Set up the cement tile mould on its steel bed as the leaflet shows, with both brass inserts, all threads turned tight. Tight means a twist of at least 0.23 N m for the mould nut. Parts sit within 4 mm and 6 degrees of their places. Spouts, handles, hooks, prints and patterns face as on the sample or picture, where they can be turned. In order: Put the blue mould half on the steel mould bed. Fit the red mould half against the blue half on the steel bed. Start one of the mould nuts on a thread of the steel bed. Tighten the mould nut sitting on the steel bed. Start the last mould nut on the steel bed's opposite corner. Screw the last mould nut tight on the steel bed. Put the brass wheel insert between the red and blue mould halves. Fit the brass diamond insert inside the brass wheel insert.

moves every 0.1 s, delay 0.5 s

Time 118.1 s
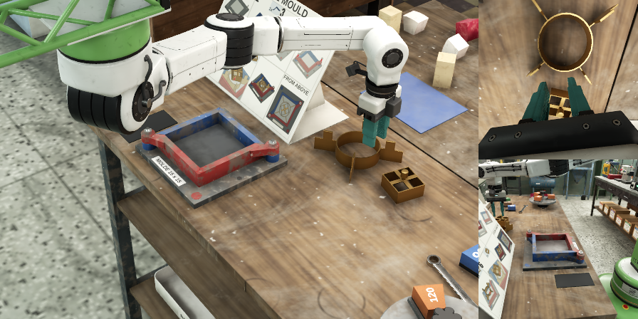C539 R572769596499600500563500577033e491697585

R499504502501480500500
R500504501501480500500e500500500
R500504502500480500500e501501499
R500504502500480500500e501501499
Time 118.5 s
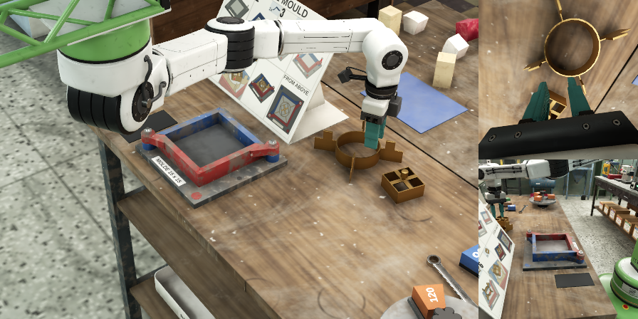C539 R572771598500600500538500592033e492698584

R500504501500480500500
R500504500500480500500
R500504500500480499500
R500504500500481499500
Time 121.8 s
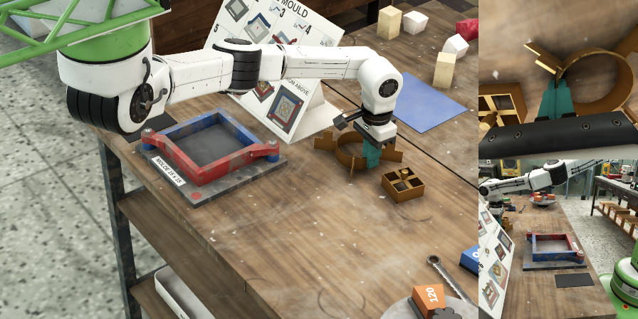C539 R572788599500600500452500588004e494707579

R500465500
R497454498
R488451492501499500500
R477457483e470483522
R465473474500499501500e462491521
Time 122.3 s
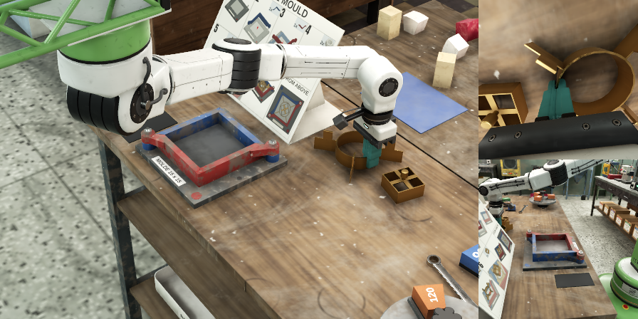C539 R572786599500600500452500588004e493706580

R457488469499499501500e458501517
R453497466499498501500e456507513
R452498466e458506510
R451500469500499501500e458506508
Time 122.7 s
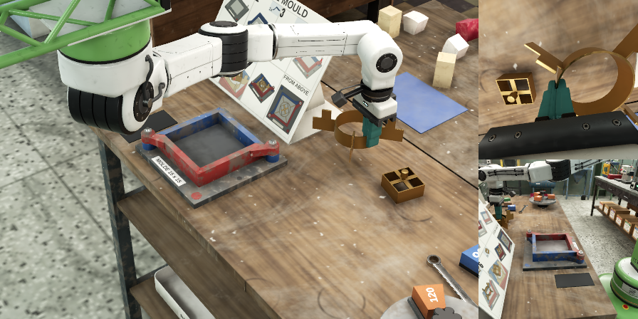C539 R567768595501600501451500587004e485699588

R448499475500499501500e455507506
R445499485500498501500e451504505
R443499495500498501500e447501503
R444499506500498501500e444499500
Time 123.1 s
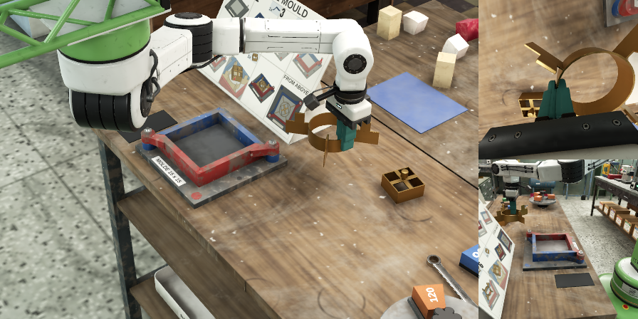C539 R549765582501600500449500586004e467701594

R445499515e443496497
R448499524500498501500e445494494
R451499531e448492492
R454499534500498501500e452491490
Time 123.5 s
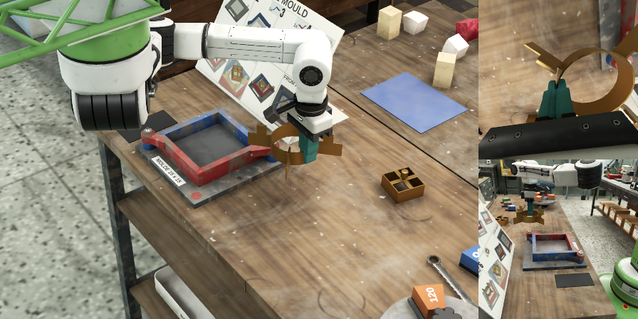C539 R527765576501600500447500585004e446703596

R455500534e456492488
R459502531e463495487
R466506527500499500500e471497488
R478510517e483500492
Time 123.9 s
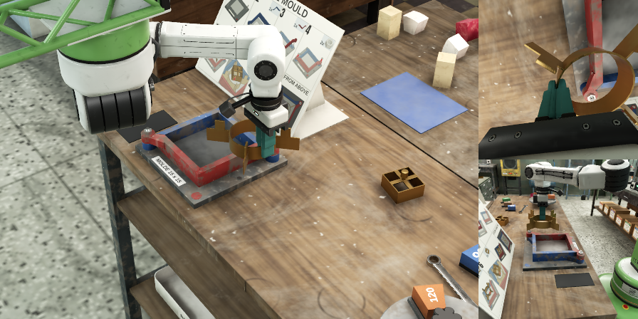C539 R505765585501600500445501584004e423701593

R489512508501499501500
R497508502
hold
hold
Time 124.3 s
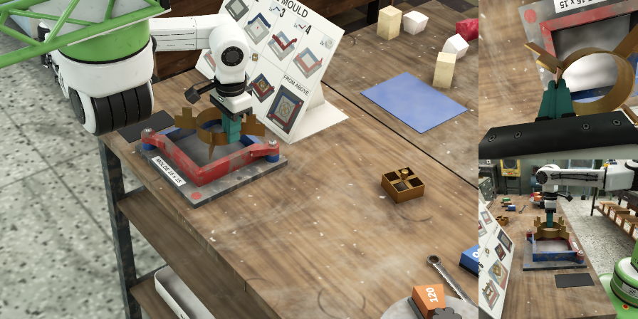C539 R489767597501600499444501583004e407699588

hold
R501500500501499500500
R501502500502499500500
R500504499
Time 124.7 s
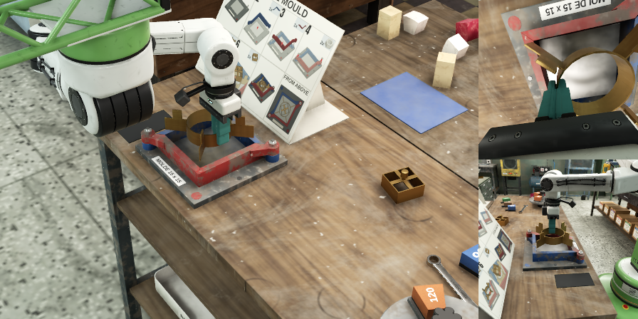C539 R486770600500600499443501582004e405700586

R499505499
R500505500
R500505500
R500506500
R500506500
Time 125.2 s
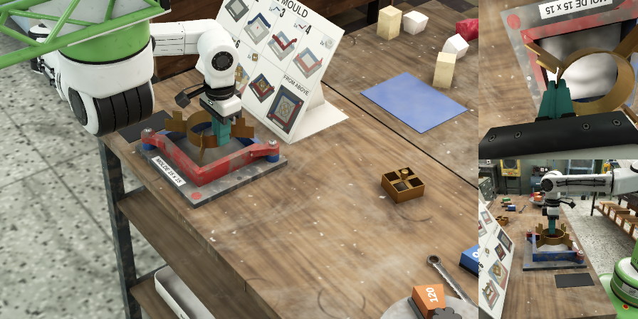C539 R486772600500600500443500582004e405701586

R500504500
hold
hold
hold
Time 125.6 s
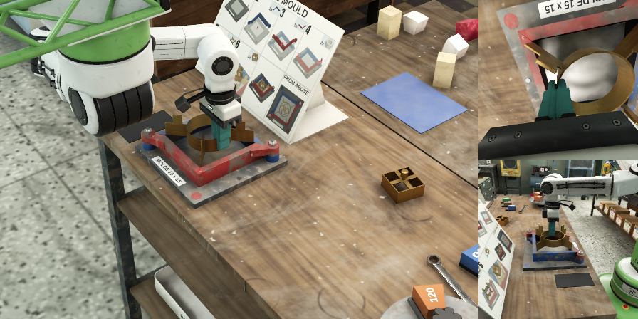C539 R486775599500600500443500582004e405703586

R500506500
R500513500
R500515500
R500511500
R500506500
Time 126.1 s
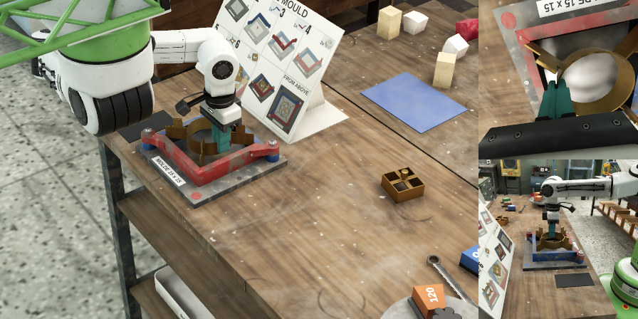C539 R486776599500600500443500582004e405704586

hold
hold
hold
R500500500500500500513
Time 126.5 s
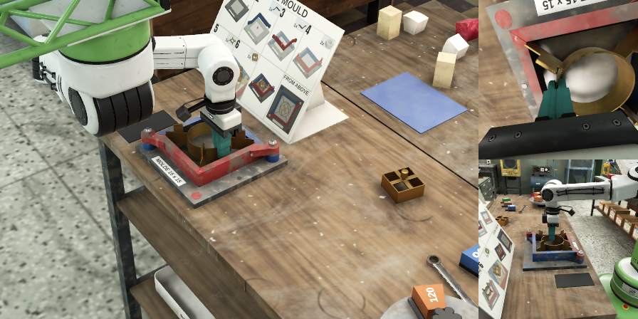C539 R486781599500600500443500582004e406707585

hold
hold
hold
hold
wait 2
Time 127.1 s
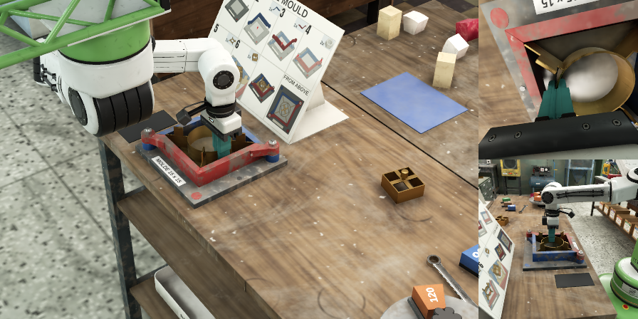C539 R486782599500600500443500582004e406707585

hold
R499492500
R500482500500500500524
R504470499e501482507
R510464498
R526471494
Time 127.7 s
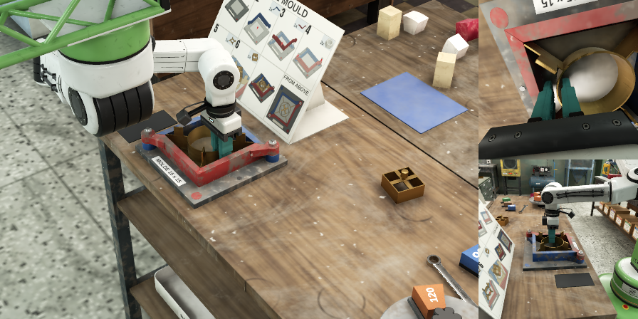C539 R486783599500600500443500582017e406707585

R542484491500499500500
R552494489
R554498488e553502515
R554500488e554501512
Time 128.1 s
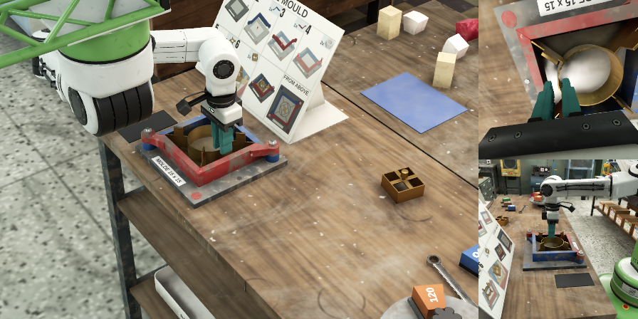C539 R488772599500600501443500582017e407701587

R554500489500500500500
R554500489
R554500488500499500500
R553499488
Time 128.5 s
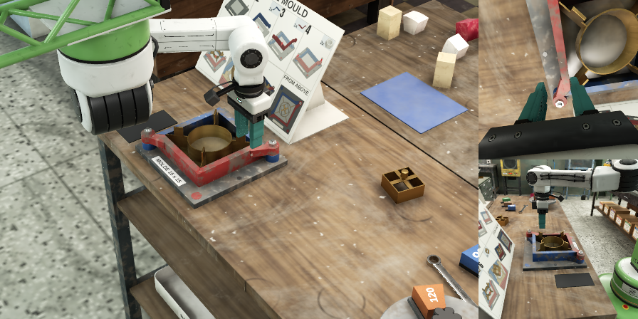C539 R507768595500600500442500581041e425701593

R553499488e553496496
R553500489
R554499489
R554499488500499499500
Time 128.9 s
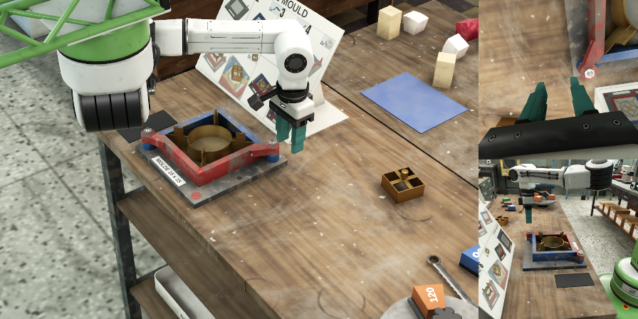C539 R530768590499600500442500581041e448702596

R553499488
R553500489
R553500489
R548502490
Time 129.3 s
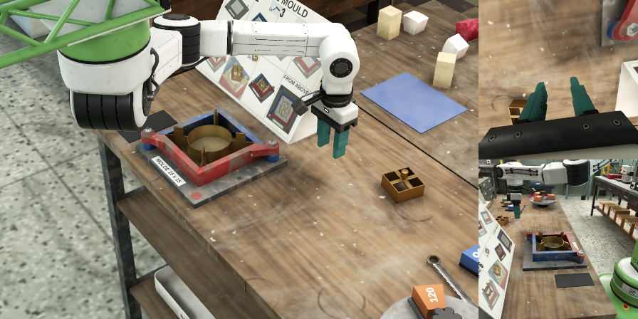C539 R552768586499600500441500581041e470701592

R541504492e541493473
R527508495
R514509498
R504507500
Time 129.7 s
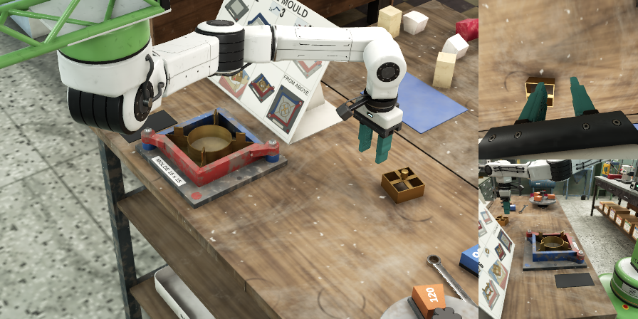C539 R574768581499600499441500580041e492700583

hold
R500500500500499500500
hold
hold
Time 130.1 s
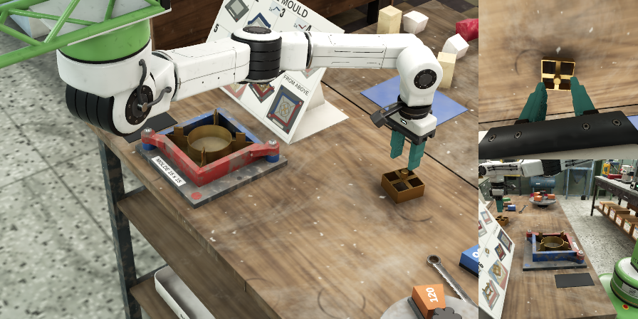C539 R586771578499600500441500580041e505699574

R499505500500500500487
R500511500
R500517500501500499500
R500518500
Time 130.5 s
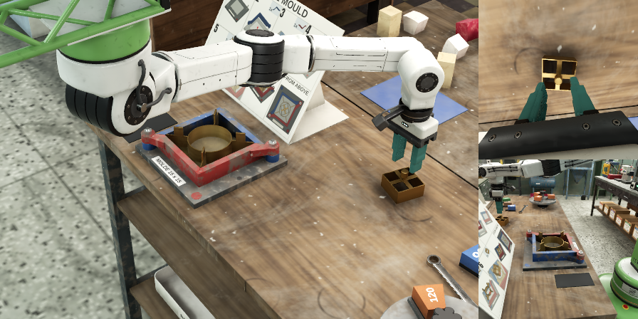C539 R587771578500600500440500580041e505699573

R499516500
R500512499
hold
R500502500
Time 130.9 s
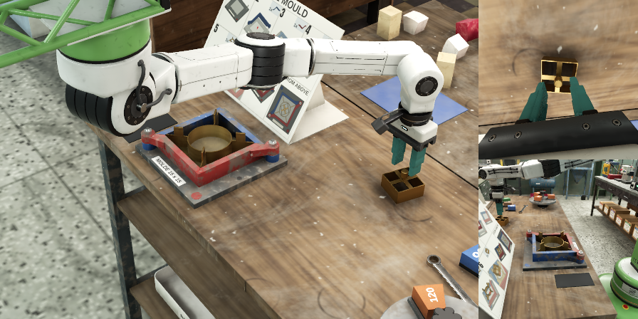C539 R587775578500600500440500580030e506701572

hold
R500500500500500500472
hold
hold
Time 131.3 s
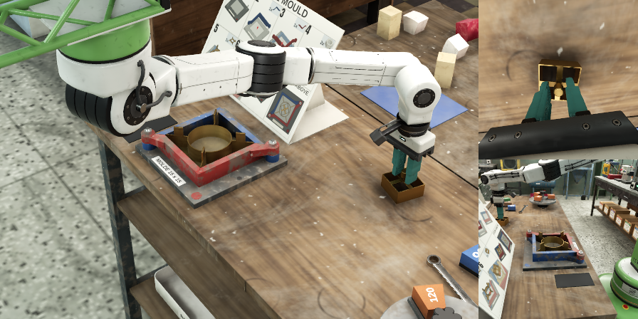C539 R587781578500600500440500580028e506704571

hold
hold
hold
hold
hold
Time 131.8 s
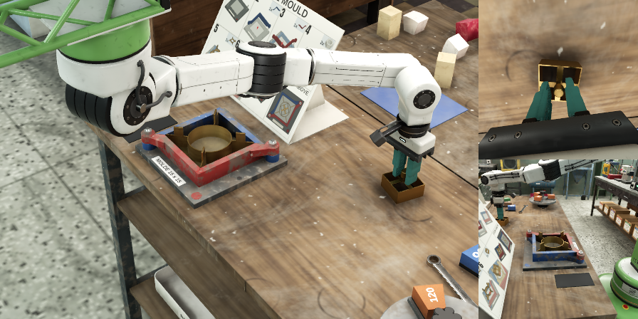C539 R587781578501600501440500580017e506704571

R499491500
R499480500
R500465501500501500500
R498456501500502500500e495477514
R486454504500503500500
R471459508500505501500
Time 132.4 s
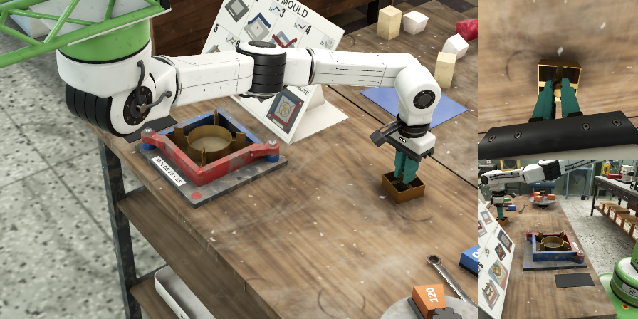C539 R587780578500600501440500580015e506704571

R458474512499506501500
R450488515499507500500
R445498516500508500500e446503527
R444500516500508501500e445501523
